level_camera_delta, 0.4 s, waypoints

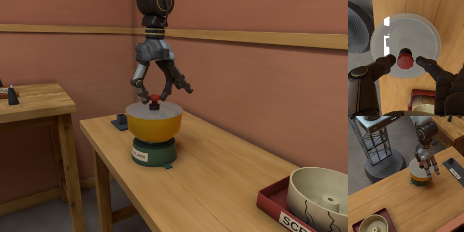R -56 203 746, 0 100 0, 79 1 61, 44, tips 0 -35 175, 30 125 157, 0 32 178, -30 123 159. Camera 420, 1 34 94, 100 -3 0

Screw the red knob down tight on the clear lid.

R500500500501407500499t500501500i500500501m500500500r500502498
